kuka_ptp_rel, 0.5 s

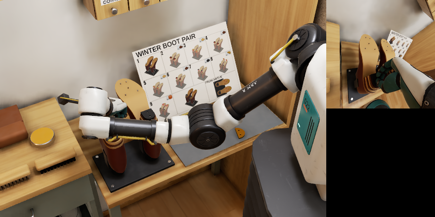R joints 40 2 61 -36 -109 97, 523 -356 987, 1 0 -100, -31 -95 0, 2, tips 16 39 122, 23 56 124, 6 57 123, -9 40 63, -21 39 57. Torso joints 459. Base. Camera 368 581 1912, -1 -73 -68, -100 6 -4

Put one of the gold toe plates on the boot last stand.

PTP_REL {A1 0.89, A2 -0.07, A3 2.26, A4 -0.83, A5 -2.51, A6 -1.97}
GRIP(13.9)
SET_thumb({thumb_x -1.3, thumb_y -9.0, thumb_z 3.3})
SET_index({index_x 0.9, index_y 4.7, index_z 2.0})
SET_middle({middle_x 0.0, middle_y 5.0, middle_z 2.1})
SET_ring({ring_x 0.1, ring_y -0.1, ring_z 2.2})
SET_little({little_x -0.3, little_y 0.0, little_z 2.2})
